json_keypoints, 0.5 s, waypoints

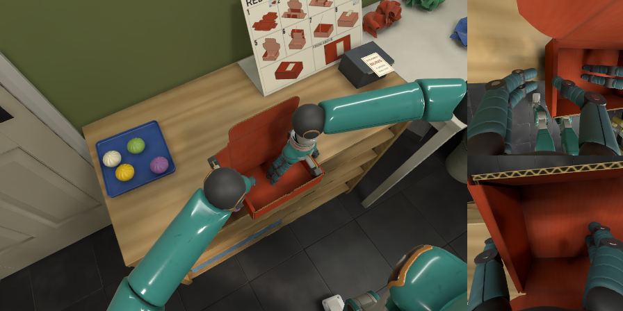R 495 16 819, 4 -3 -100, -12 99 -3, 126, tips 0 -75 146, 12 75 146, -12 74 147. L 465 205 872, 30 -15 -94, 8 -98 18, 23, tips 0 19 143, 12 -21 147, -12 -20 147. Base. Camera 217 269 1531, 46 -13 -88, -36 -93 -5
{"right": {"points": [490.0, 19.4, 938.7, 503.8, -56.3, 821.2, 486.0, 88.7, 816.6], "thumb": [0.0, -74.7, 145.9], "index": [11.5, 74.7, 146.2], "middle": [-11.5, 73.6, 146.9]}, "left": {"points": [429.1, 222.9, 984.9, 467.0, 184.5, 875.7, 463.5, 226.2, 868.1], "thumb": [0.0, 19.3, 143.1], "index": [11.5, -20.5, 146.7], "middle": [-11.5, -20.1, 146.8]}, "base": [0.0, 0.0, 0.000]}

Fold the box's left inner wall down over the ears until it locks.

{"right": {"points": [491.7, 23.3, 946.9, 506.0, -56.2, 833.4, 487.8, 83.4, 821.3], "index": [11.5, 56.8, 151.2], "middle": [-11.5, 69.7, 148.1]}, "left": {"points": [430.1, 236.1, 1011.9, 466.9, 189.0, 902.7, 460.9, 254.0, 892.6], "thumb": [0.0, 37.8, 148.2], "index": [11.5, -31.5, 146.7], "middle": [-11.5, -31.1, 146.8]}, "base": [0.1, -0.3, 0.000]}
